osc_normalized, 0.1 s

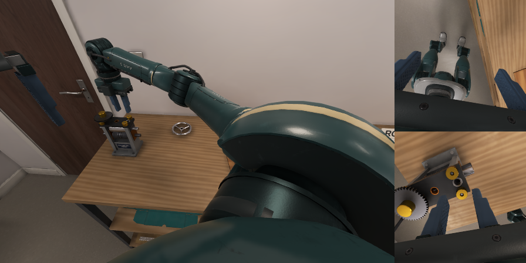R 617 -309 246, 0 0 -100, -93 -37 0, 35. L 351 -32 445, 0 0 -100, 0 -100 0, 110. Base. Head -54 41. Camera 79 -68 573, 44 -61 -66, -81 -58 0

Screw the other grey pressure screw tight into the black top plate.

[-0.070, -0.055, -0.016, -0.001, 0.000, 0.033, 0.36, 0.000, 0.000, 0.000, 0.000, 0.000, 0.000, -1.00, 0.000, 0.000, 0.000, 0.000, 0.000]
